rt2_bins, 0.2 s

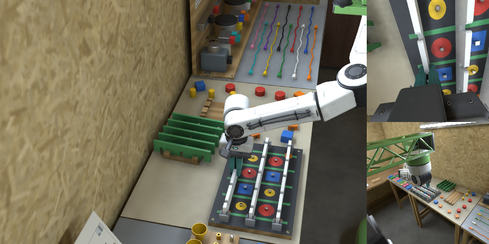R 687 375 54, 0 0 -100, -100 -2 0, 9. Base. Camera 474 1520 1081, 25 -77 -59, -96 -28 -4

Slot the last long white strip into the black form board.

0 128 128 125 127 128 128 255 128 128 128
